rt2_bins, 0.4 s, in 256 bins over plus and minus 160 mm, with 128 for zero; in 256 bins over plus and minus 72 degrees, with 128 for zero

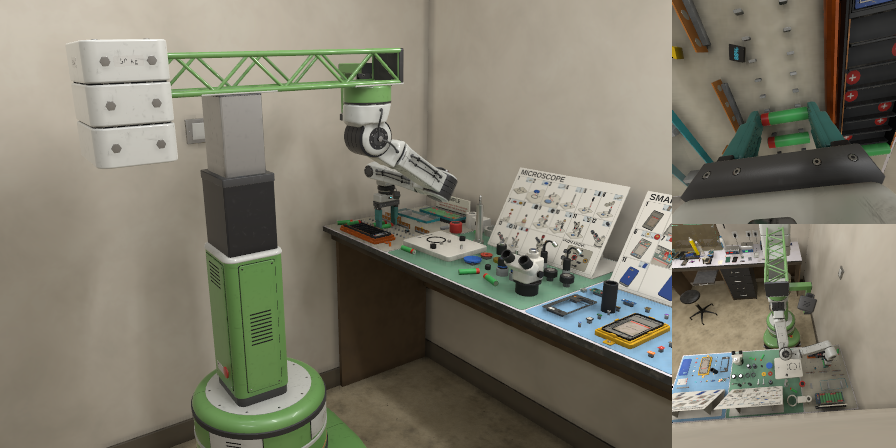R 667 375 25, 0 0 -100, -100 -2 0, 64. Base. Camera -643 -1448 671, 49 83 -28, 86 -51 -3

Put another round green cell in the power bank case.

0 111 135 147 128 128 128 93 128 128 128
